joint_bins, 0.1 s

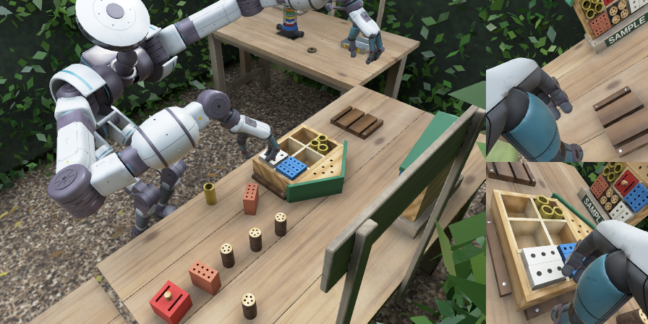R joints 126 46 -75 110 72 -73 38, 773 -87 127, 1 2 -100, 89 45 1, 47, tips 21 24 153, 30 92 155, 5 91 154. L joints 153 51 -106 62 107 -65 -9, 941 471 245, 1 0 -100, -95 30 -1, 51, tips 21 -23 153, 30 -94 155, 6 -93 154. Torso joints 249. Camera 1230 -882 940, -40 62 -68, 87 49 -7

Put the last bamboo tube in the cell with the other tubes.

127 137 130 135 131 126 125 101 128 128 128 128 128 128 128 128 128 128 128 128 128 128 128 128 108 128 128 128 128 128 128 128 128 128 128
